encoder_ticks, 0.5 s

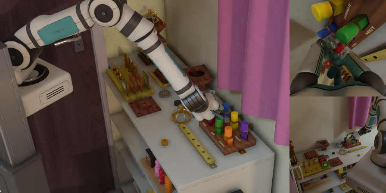R joints 57 59 89 -108 -47 -62, 539 -425 88, 68 23 -70, -50 84 -21, 20, tips 0 -15 145, -22 7 87, -9 -14 111, -12 18 150, -39 -13 146. Torso joints 766. Base. Camera -594 -1286 1115, 57 61 -55, 69 -72 -8
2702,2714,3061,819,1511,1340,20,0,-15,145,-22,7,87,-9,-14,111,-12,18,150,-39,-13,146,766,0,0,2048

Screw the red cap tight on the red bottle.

2658,2644,3224,1183,1666,1207,5,0,-3,138,-20,7,93,-12,-16,105,-2,0,139,-39,-13,146,766,0,0,2048
